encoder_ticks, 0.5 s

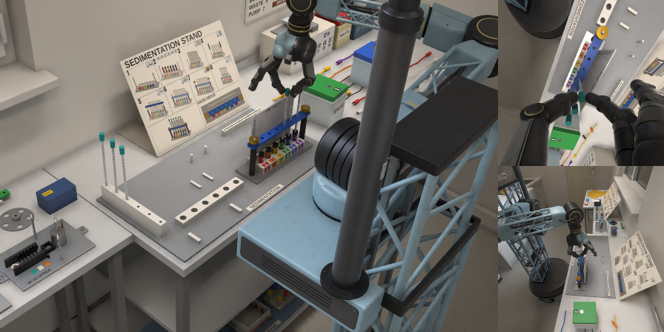R joints 98 80 99 121 -77 90 2, 484 -338 1029, 4 3 -100, 93 37 5, 11, tips 0 -17 175, 30 95 176, 0 18 177, -30 96 176. Torso joints 544. Camera -419 969 1952, 49 -63 -60, -76 -65 6
3163,2962,3175,3421,1176,3071,2073,11,0,-17,175,30,95,176,0,18,177,-30,96,176,544

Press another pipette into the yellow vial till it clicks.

3130,2944,3202,3431,1204,3086,2087,27,0,-26,176,30,123,158,0,24,178,-30,123,158,543
